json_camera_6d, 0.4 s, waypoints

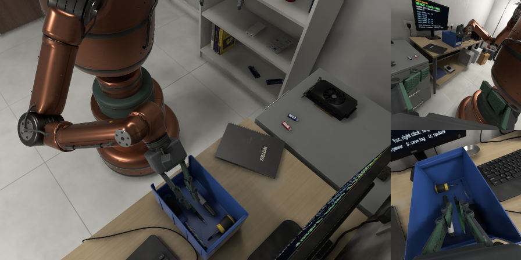R -17 198 817, 42 86 30, -79 51 -34, 21. L 96 -489 1111, -21 96 -16, -97 -19 17, 138. Camera 857, 0 -55 -84
{"right": {"position": [-0.017, 0.198, 0.817], "rotation": [0.444, 0.096, -0.891, -0.791, 0.509, -0.340], "gripper": 0.021}, "left": {"position": [0.096, -0.489, 1.111], "rotation": [-0.137, -0.195, -0.971, -0.967, -0.187, 0.173], "gripper": 0.138}}

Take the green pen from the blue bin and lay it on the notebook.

{"right": {"position": [-0.012, 0.225, 0.844], "rotation": [0.454, 0.123, -0.882, -0.792, 0.509, -0.337], "gripper": 0.020}, "left": {"position": [0.096, -0.488, 1.111], "rotation": [-0.137, -0.195, -0.971, -0.967, -0.187, 0.173], "gripper": 0.138}}
